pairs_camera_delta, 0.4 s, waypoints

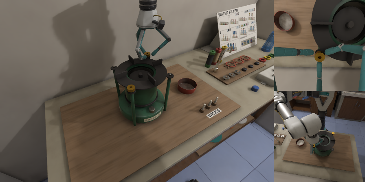R 47 -141 608, 4 72 69, -100 2 4, 33, tips 0 -23 167, 20 11 168, -20 11 167. Camera 1322, -5 -72 -69

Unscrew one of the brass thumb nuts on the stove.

position x=+1 y=+0 z=+0 rotation rx=-0.4 ry=-7.7 rz=-7.1 grip=-12 thumb thumb_x=+0 thumb_y=+8 thumb_z=+0 index index_x=-3 index_y=-1 index_z=-1 middle middle_x=+7 middle_y=-4 middle_z=+0
